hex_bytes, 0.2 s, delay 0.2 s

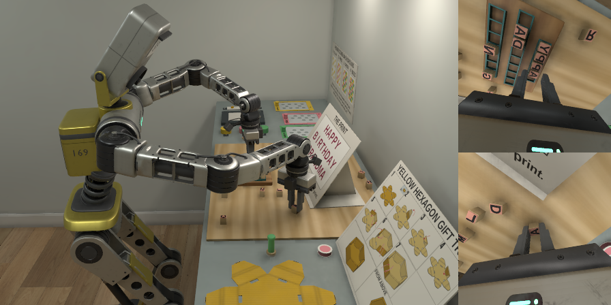R 189 757 1191, 0 100 0, 76 0 -65, 19. L 59 719 1479, 0 100 0, -12 0 99, 28. Base. Camera 790, -1 43 90, 100 3 0

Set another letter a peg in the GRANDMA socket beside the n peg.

8017FF75C800800800DED82E8708027F8803337BE3800800800
